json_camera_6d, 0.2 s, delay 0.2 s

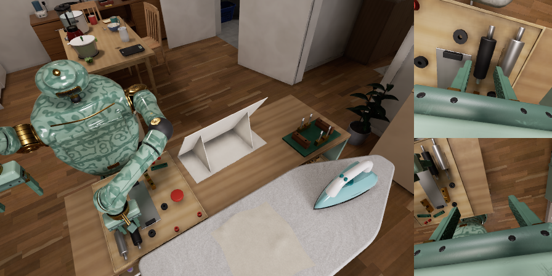R -534 174 659, 6 69 72, -87 40 -31, 89. L -278 324 843, 6 70 72, -86 40 -32, 41. Base. Camera 889, -6 -69 -72
{"right": {"position": [-0.534, 0.174, 0.659], "rotation": [0.497, 0.607, -0.621, -0.866, 0.396, -0.306], "gripper": 0.089}, "left": {"position": [-0.278, 0.324, 0.843], "rotation": [0.506, 0.598, -0.622, -0.861, 0.400, -0.316], "gripper": 0.041}, "base": [0.000, 0.000, 0.000]}

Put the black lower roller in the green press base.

{"right": {"position": [-0.534, 0.174, 0.659], "rotation": [0.497, 0.607, -0.620, -0.866, 0.396, -0.307], "gripper": 0.089}, "left": {"position": [-0.278, 0.352, 0.870], "rotation": [0.505, 0.598, -0.622, -0.861, 0.399, -0.315], "gripper": 0.041}, "base": [0.000, 0.000, 0.000]}
